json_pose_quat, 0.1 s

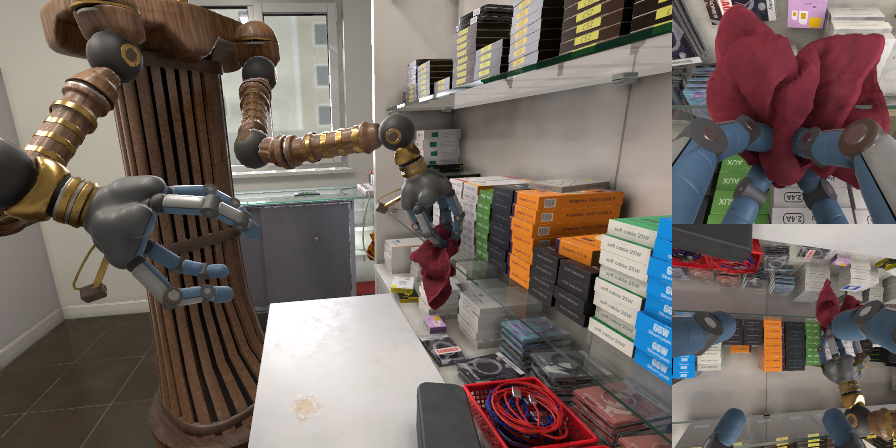R 730 -391 1114, 44 76 -47, -44 64 63, 109, tips 0 -65 179, 64 0 179, 0 64 179, -64 0 179. L 843 141 1019, 32 31 -90, -95 5 -31, 15, tips 0 17 178, 21 0 179, 2 -17 180, -19 2 179. Camera 1159 -672 1273, -61 75 -24, 78 62 -4
{"right": {"position": [0.730, -0.391, 1.114], "rotation": [0.313, -0.111, 0.850, 0.409], "gripper": 0.109, "thumb": [0.000, -0.065, 0.179], "index": [0.064, 0.000, 0.179], "middle": [0.000, 0.064, 0.179], "ring": [-0.064, 0.000, 0.179]}, "left": {"position": [0.843, 0.141, 1.019], "rotation": [0.225, -0.688, 0.690, -0.003], "gripper": 0.015, "thumb": [0.000, 0.017, 0.178], "index": [0.021, 0.000, 0.179], "middle": [0.002, -0.017, 0.180], "ring": [-0.019, 0.002, 0.179]}}

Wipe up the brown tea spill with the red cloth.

{"right": {"gripper": 0.110, "index": [0.065, 0.000, 0.179], "middle": [0.000, 0.065, 0.179], "ring": [-0.065, 0.000, 0.179]}, "left": {"position": [0.843, 0.142, 1.019], "rotation": [0.226, -0.688, 0.690, -0.003], "gripper": 0.001, "thumb": [0.000, 0.010, 0.174], "index": [0.008, 0.000, 0.173], "middle": [0.000, -0.002, 0.172], "ring": [-0.006, 0.000, 0.172]}}
